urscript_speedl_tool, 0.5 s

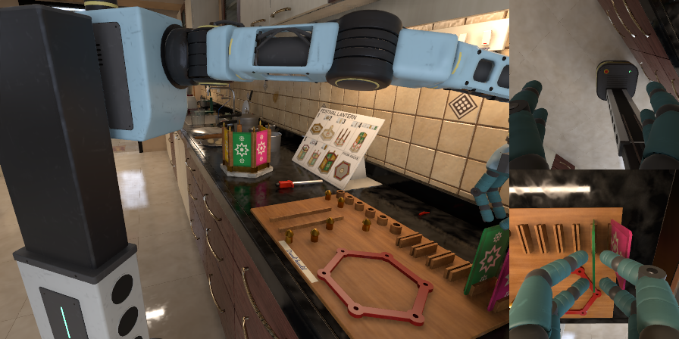R 455 241 446, 0 100 0, 36 0 -93, 12, tips 19 -14 131, 19 14 131, -19 14 131, -19 -14 131. L -440 56 1023, 0 100 0, 95 0 -32, 112, tips 19 66 131, 19 -66 131, -19 -66 131, -19 66 131. Base. Camera 415, 0 32 95, 100 -1 0

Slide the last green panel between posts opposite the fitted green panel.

speedl(in_tool([0.001, 0.000, 0.021, 0.00, 0.00, 0.00]), a=5) # right
rq_move(234) # right
set_thumb([0.000, 0.006, 0.000]) # right
set_index([0.000, -0.005, 0.000]) # right
set_middle([0.000, -0.006, 0.000]) # right
set_ring([0.000, 0.004, 0.000]) # right
speedl(in_tool([0.000, 0.000, 0.000, 0.00, 0.00, 0.00]), a=5) # left
rq_move(0) # left
set_thumb([0.000, 0.000, 0.000]) # left
set_index([0.000, 0.000, 0.000]) # left
set_middle([0.000, 0.000, 0.000]) # left
set_ring([0.000, 0.000, 0.000]) # left
set_base([0.000, 0.000, 0.000])
